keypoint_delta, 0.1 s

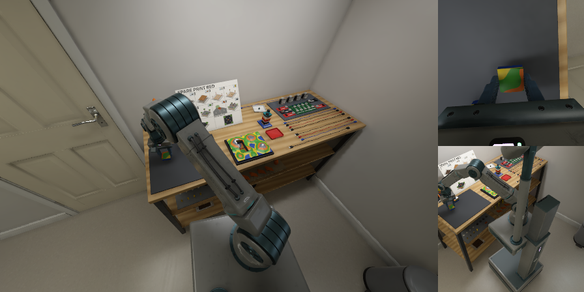R -298 648 502, 1 100 0, -98 1 -18, 44. Base. Camera 715, 0 75 66, 100 0 0

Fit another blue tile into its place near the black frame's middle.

R565489510491500487509500513 B500500500
